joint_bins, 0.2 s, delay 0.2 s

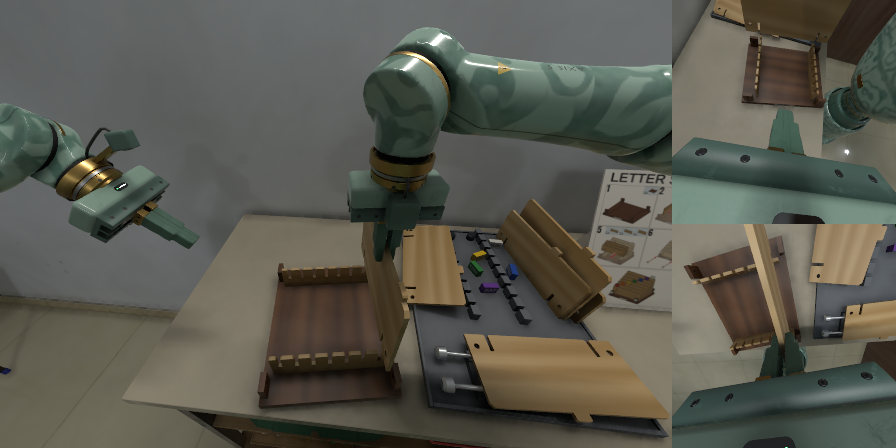R joints 123 26 -89 106 -108 115 -140, 450 -71 1011, -2 0 -100, 6 -100 0, 6. L joints 100 68 -75 103 159 -95 -32, 483 240 1006, -7 -70 -71, -100 9 0, 0. Torso joints 217. Base. Head 0 39. Camera 207 0 1261, 78 0 -63, 0 -100 0

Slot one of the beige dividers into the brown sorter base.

128 128 128 127 128 128 128 0 128 128 128 128 128 128 128 0 128 128 128 128 128 128
